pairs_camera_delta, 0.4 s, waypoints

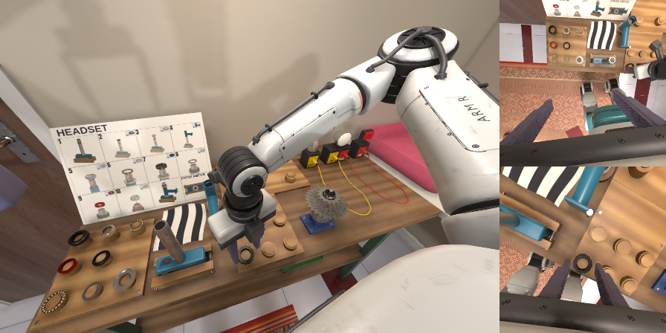R -11 207 419, 0 77 64, 82 -37 44, 52. L -244 36 97, 0 77 64, 89 -30 35, 128. Base. Camera 475, 0 -77 -64

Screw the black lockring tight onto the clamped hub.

R: position x=+0 y=+14 z=+13 rotation rx=+0.0 ry=+2.0 rz=+1.6 | L: position x=+0 y=+0 z=+0 | base forward=-1 left=+0 turn_left=+0.0
